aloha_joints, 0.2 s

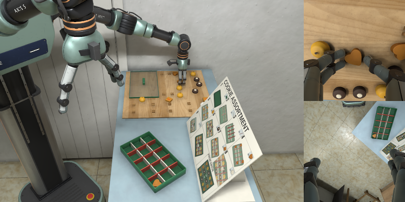R joints 110 -21 6 7 -115 -67, 624 -11 1379, 0 0 -100, 0 100 0, 126, tips 0 -75 146, 12 74 147, -12 74 147. L joints 1 62 40 71 -70 -89, 286 754 875, 0 0 -100, -74 67 0, 34, tips 0 26 146, 12 -25 146, -12 -25 146. Torso joints 831. Base. Camera 1061 -258 1741, -55 55 -63, 71 70 0
[0.017, 1.084, 0.694, 1.233, -1.215, -1.552, 0.27, 0.000, 0.026, 0.146, 0.012, -0.025, 0.146, -0.012, -0.025, 0.146, 1.914, -0.359, 0.112, 0.130, -2.002, -1.177, 1.00, 0.000, -0.075, 0.146, 0.012, 0.074, 0.147, -0.012, 0.074, 0.147, 0.831, 0.000, 0.000, 0.000]

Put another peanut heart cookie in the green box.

[0.023, 1.082, 0.690, 1.226, -1.214, -1.554, 0.27, 0.000, 0.026, 0.146, 0.012, -0.025, 0.146, -0.012, -0.025, 0.146, 1.910, -0.359, 0.121, 0.129, -2.007, -1.176, 1.00, 0.000, -0.075, 0.146, 0.012, 0.074, 0.147, -0.012, 0.074, 0.147, 0.831, 0.000, 0.000, 0.000]
